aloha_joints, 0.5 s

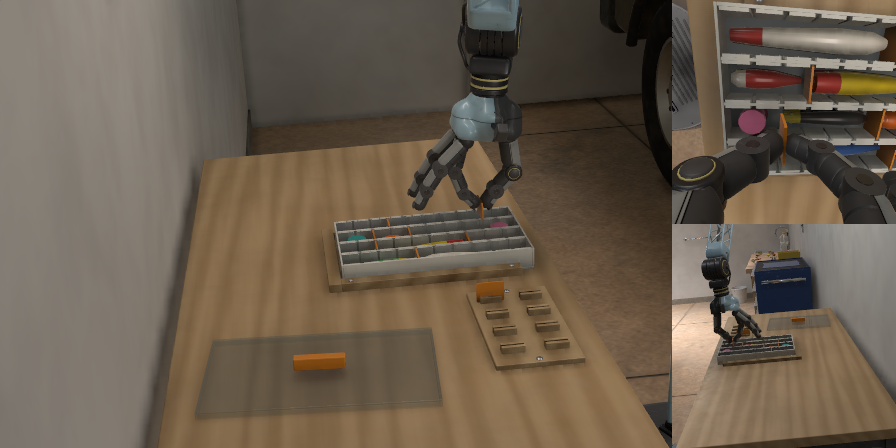R joints -18 73 -37 136 -51 -44 73, 423 -147 86, 9 -3 -100, 92 -38 9, 0, tips 0 -12 176, 30 106 170, 0 10 178, -30 105 171. Torso joints 814. Camera 1320 1208 723, -39 -84 -38, -89 45 -7
[-0.316, 1.270, -0.645, 2.381, -0.892, -0.763, 1.279, 0.00, 0.000, -0.012, 0.176, 0.030, 0.106, 0.170, 0.000, 0.010, 0.178, -0.030, 0.105, 0.171, 0.814]

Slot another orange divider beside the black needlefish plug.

[-0.308, 1.326, -0.625, 2.351, -0.850, -0.792, 1.273, 0.00, 0.000, -0.010, 0.175, 0.030, 0.106, 0.170, 0.000, 0.006, 0.177, -0.030, 0.106, 0.170, 0.814]
